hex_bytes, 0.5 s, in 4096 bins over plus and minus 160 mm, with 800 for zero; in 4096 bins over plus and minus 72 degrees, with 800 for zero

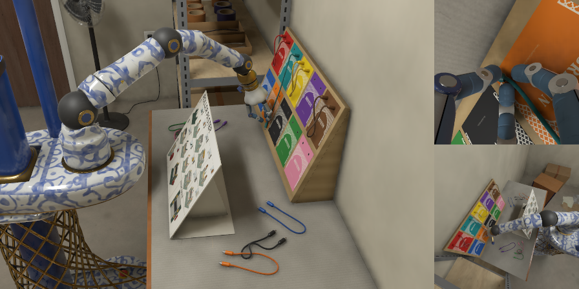R 181 889 1458, 38 92 5, 92 -38 12, 13, tips 0 -15 147, 13 7 147, -13 7 147. Base. Camera 963, 0 57 82, 100 1 0

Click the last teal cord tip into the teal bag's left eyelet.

804784899800800800E7E800800800800800800800800800800800800
